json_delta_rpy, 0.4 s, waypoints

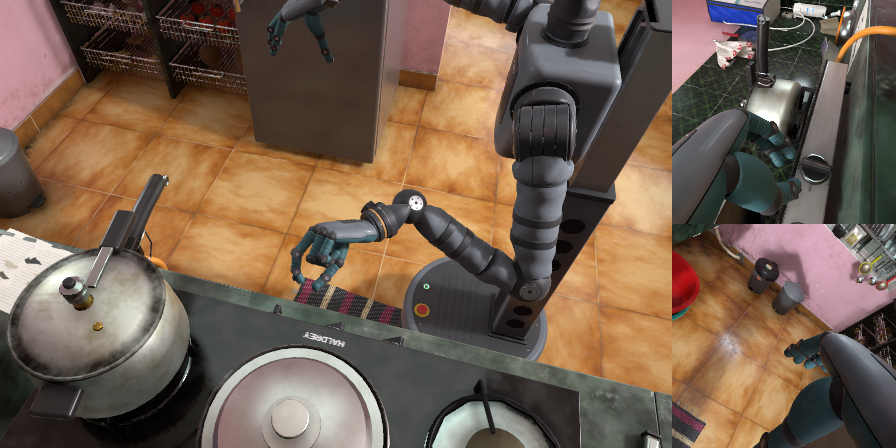R 529 7 1035, 0 0 -100, 100 0 0, 96, tips 15 -12 123, 21 106 124, 4 106 125, -13 107 122, -28 104 102. L 386 430 886, 24 83 -50, -80 -12 -58, 20, tips 15 -29 124, 24 -65 125, 6 -64 125, -10 -40 66, -21 -39 60. Camera 221 865 1608, 16 -61 -78, -96 -27 0

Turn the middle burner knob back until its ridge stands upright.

{"right": {"position": {"x": -0.1, "y": 0.0, "z": 0.2}, "rotation": {"roll": 0.1, "pitch": -0.1, "yaw": 0.0}}, "left": {"position": {"x": -60.1, "y": -8.0, "z": -7.1}, "rotation": {"roll": 18.3, "pitch": -6.6, "yaw": 19.1}, "thumb": {"thumb_x": 0.1, "thumb_y": 0.0, "thumb_z": 0.0}, "index": {"index_x": 0.1, "index_y": 0.3, "index_z": -0.6}, "middle": {"middle_x": 0.0, "middle_y": 0.1, "middle_z": 0.0}, "ring": {"ring_x": 0.0, "ring_y": -0.1, "ring_z": -0.6}, "little": {"little_x": 0.1, "little_y": 0.0, "little_z": 0.5}}}
